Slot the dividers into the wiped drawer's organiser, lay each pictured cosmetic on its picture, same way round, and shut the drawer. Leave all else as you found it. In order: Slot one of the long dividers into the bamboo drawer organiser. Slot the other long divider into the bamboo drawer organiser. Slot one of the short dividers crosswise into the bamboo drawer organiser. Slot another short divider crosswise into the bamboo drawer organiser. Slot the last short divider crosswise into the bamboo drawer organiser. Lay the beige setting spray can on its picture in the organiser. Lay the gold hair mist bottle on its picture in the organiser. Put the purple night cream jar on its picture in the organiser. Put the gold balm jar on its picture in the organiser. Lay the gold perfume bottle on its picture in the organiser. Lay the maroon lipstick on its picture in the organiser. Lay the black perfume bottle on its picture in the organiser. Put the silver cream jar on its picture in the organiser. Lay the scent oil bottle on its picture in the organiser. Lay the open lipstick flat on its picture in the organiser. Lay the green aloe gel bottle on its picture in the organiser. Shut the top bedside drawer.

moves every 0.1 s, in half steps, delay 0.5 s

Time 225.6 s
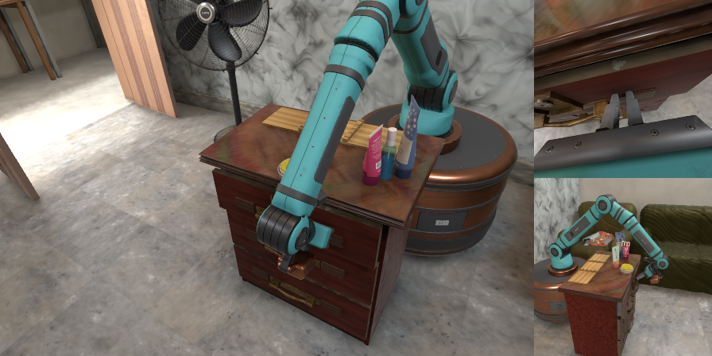C536 R519660404541567562583500445013

R509498518
R508498516
R508498516
R509498513
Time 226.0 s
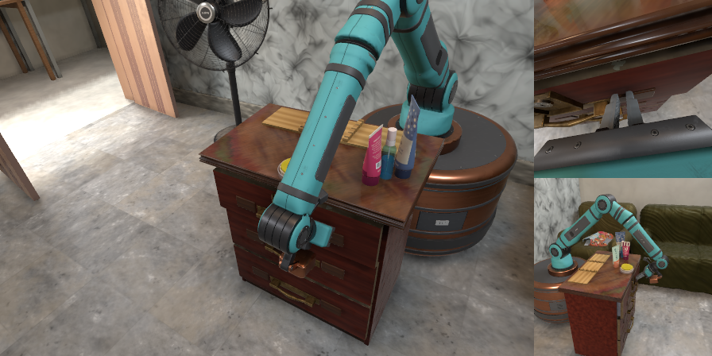C536 R520660405541567562584500445013

R509498513
R509498513
R509496513
R510496515
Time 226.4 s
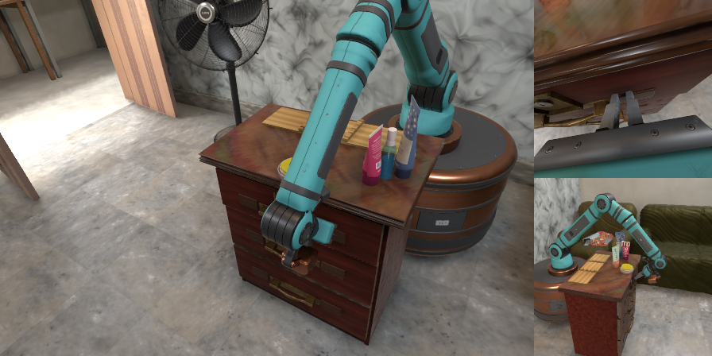C536 R522661407541567562583500445013

R501496502500500500500
hold
hold
hold
